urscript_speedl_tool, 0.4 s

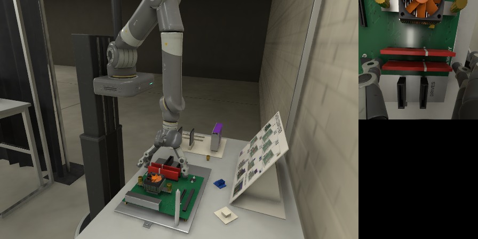R -40 511 797, -8 98 -16, -95 -2 33, 152, tips 0 -89 176, 30 109 169, 0 87 178, -30 110 168. Base. Camera 566, 1 34 94, 100 -3 0

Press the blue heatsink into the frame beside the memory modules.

speedl(in_tool([0.006, 0.001, -0.036, 0.00, 0.00, 0.00]), a=5)
rq_move(37)
set_thumb([0.000, 0.031, -0.001])
set_index([0.000, 0.028, -0.021])
set_middle([0.000, -0.031, 0.000])
set_ring([0.000, 0.029, -0.022])
set_base([0.000, 0.000, 0.000])
